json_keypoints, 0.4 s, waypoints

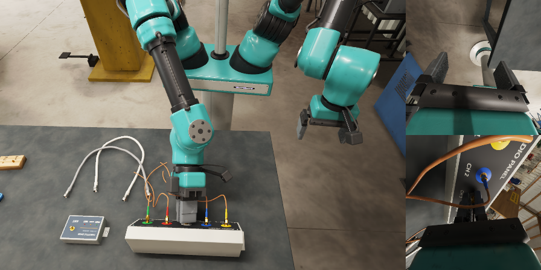R 797 0 65, 81 9 -58, 45 54 71, 9. L 566 314 149, 0 0 -100, 0 -100 0, 94. Camera 1048 82 633, -67 -10 -74, -14 99 -1
{"right": {"points": [700.1, -10.9, 134.0, 790.8, -7.8, 54.0, 803.9, 8.0, 75.0]}, "left": {"points": [566.0, 314.5, 269.0, 566.0, 257.4, 149.1, 566.0, 371.4, 149.0]}}

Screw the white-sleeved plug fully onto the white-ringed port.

{"right": {"points": [699.9, -11.2, 134.2, 791.6, -2.3, 56.6, 802.8, 2.1, 73.1]}, "left": {"points": [565.9, 314.5, 269.0, 565.9, 257.4, 149.1, 565.9, 371.4, 149.0]}}
